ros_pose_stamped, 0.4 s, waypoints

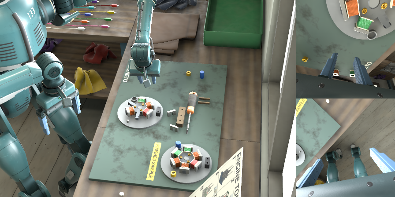R 408 -84 256, 0 0 -100, 0 -100 0, 110. L 334 360 89, -22 31 -92, -80 -60 -1, 38. Base. Camera 1379 -645 1301, -54 51 -67, 72 69 -5
right_pose: {position: {x: 0.4079, y: -0.0840, z: 0.2564}, orientation: {x: 1.000, y: 0.000, z: 0.000, w: 0.000}}
right_gripper: {position: 0.1100}
left_pose: {position: {x: 0.3344, y: 0.3601, z: 0.0889}, orientation: {x: -0.877, y: 0.439, z: 0.172, w: 0.092}}
left_gripper: {position: 0.0383}
base: {forward: 0.0000, left: 0.0000, turn_left: 0.000}

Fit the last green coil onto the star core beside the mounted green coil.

right_pose: {position: {x: 0.4081, y: -0.0840, z: 0.2563}, orientation: {x: 1.000, y: 0.000, z: 0.000, w: 0.000}}
left_pose: {position: {x: 0.3346, y: 0.3600, z: 0.0888}, orientation: {x: -0.877, y: 0.439, z: 0.172, w: 0.092}}
base: {forward: 0.0162, left: -0.0343, turn_left: 0.210}
